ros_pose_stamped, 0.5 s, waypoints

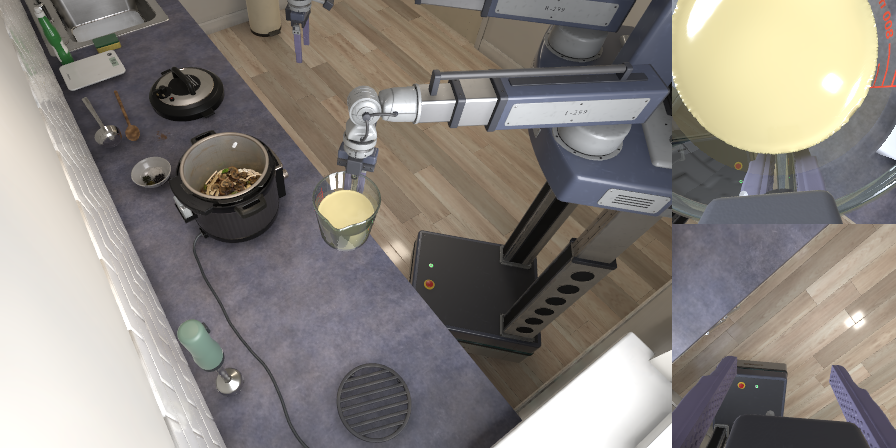R 794 -169 303, 0 0 -100, 0 -100 0, 80. L 540 360 308, 1 21 -98, 100 -5 0, 15. Camera 463 967 1118, 10 -54 -83, -98 -20 1
right_pose: {position: {x: 0.7944, y: -0.1693, z: 0.3030}, orientation: {x: 1.000, y: 0.000, z: -0.001, w: 0.001}}
right_gripper: {position: 0.0800}
left_pose: {position: {x: 0.5401, y: 0.3602, z: 0.3082}, orientation: {x: -0.719, y: -0.687, z: -0.076, w: 0.072}}
left_gripper: {position: 0.0149}

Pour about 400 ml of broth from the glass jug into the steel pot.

right_pose: {position: {x: 0.7938, y: -0.1695, z: 0.3040}, orientation: {x: 1.000, y: 0.000, z: 0.000, w: 0.000}}
left_pose: {position: {x: 0.5374, y: 0.3541, z: 0.3092}, orientation: {x: -0.752, y: -0.650, z: -0.081, w: 0.074}}
left_gripper: {position: 0.0000}
